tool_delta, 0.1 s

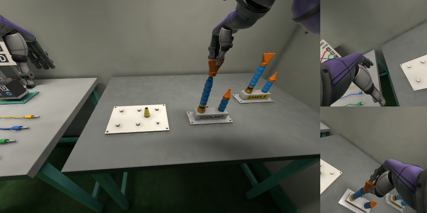R 179 134 393, 1 100 0, -7 0 100, 7, tips 14 32 124, 24 53 125, 4 53 125, -11 43 56. L -316 134 301, 0 100 0, 30 0 -95, 96, tips 15 12 123, 21 -106 124, 4 -106 125, -13 -107 122. Camera 396, 0 64 77, 100 0 0

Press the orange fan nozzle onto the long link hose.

R501502506503500501493t503527489i497488495m501488493r500500500 L500500500
